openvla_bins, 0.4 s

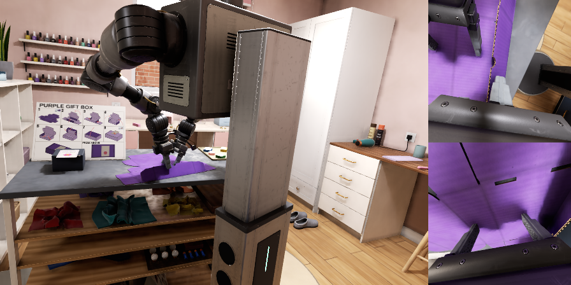R -230 111 1283, -43 90 -9, 63 23 -74, 93. L -208 106 1154, 16 91 38, 55 24 -80, 0. Base. Camera 1238, 9 -97 -23

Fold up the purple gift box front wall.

128 128 128 128 128 128 216 129 112 68 128 124 132 65 128 128 128
